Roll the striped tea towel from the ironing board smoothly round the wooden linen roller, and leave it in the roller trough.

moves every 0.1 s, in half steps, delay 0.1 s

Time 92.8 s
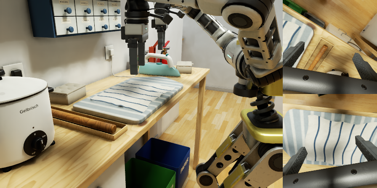C519 R521533510500600500483500401110e567490564 L496536416500600500483500401110e552492373

hold
R500494500 L500494500
R500480500e500482500 L500480500e500482500
R500464500e500464500 L500464500e500464500
R500454500e500456500 L500454500e500454502
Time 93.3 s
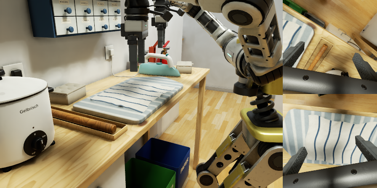C519 R521531510500600500483500401110e567488564 L496534416500600500483500401110e553491373

R500452500e500456498 L500452500e500456502
R500456500e500458498 L500456500e500458500
R500468500e500462502 L500468500e500462498
R500486500e500476504 L500486500e498476496
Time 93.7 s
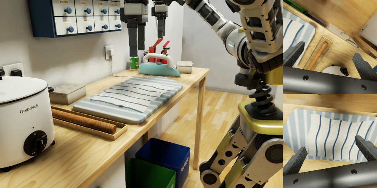C519 R521519510500600500483500401110e567478564 L496523416500600500483500401110e553481373

L500498500
hold
hold
hold
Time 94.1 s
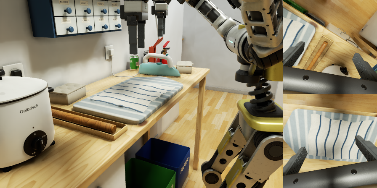C519 R521519510500600500483500401110e567475564 L496522416500600500483500401110e552478373

B500500499
B506500490
B516500474
L496502504 B526499457
